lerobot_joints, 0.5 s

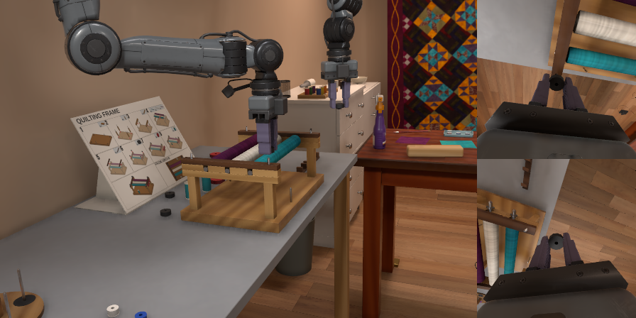R joints -7 98 -74 116 -9 -18 -56, 89 -501 1046, 0 0 -100, -49 -87 0, 28. L joints 0 -1 -100 88 -7 -89 -42, -37 -142 1003, 0 0 -100, 52 -86 0, 29. Torso joints 746. Base. Camera -883 490 1262, 81 -53 -26, -56 -83 -6
{"right_j1.pos": -7.5, "right_j2.pos": 97.9, "right_j3.pos": -73.8, "right_j4.pos": 116.3, "right_j5.pos": -8.9, "right_j6.pos": -18.3, "right_j7.pos": -55.6, "right_grip.pos": 29, "left_j1.pos": 0.0, "left_j2.pos": -0.8, "left_j3.pos": -100.1, "left_j4.pos": 88.0, "left_j5.pos": -6.6, "left_j6.pos": -88.8, "left_j7.pos": -42.2, "left_grip.pos": 31, "t1.pos": 746.2, "forward.pos": 0.0, "left.pos": 0.0, "turn_left.pos": 0.0}

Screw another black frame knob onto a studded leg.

{"right_j1.pos": -7.5, "right_j2.pos": 97.9, "right_j3.pos": -73.8, "right_j4.pos": 116.3, "right_j5.pos": -8.9, "right_j6.pos": -18.3, "right_j7.pos": -55.6, "right_grip.pos": 0, "left_j1.pos": 0.1, "left_j2.pos": -1.2, "left_j3.pos": -100.3, "left_j4.pos": 85.4, "left_j5.pos": -6.6, "left_j6.pos": -86.6, "left_j7.pos": -42.0, "left_grip.pos": 0, "t1.pos": 746.2, "forward.pos": 0.0, "left.pos": 0.0, "turn_left.pos": 0.0}
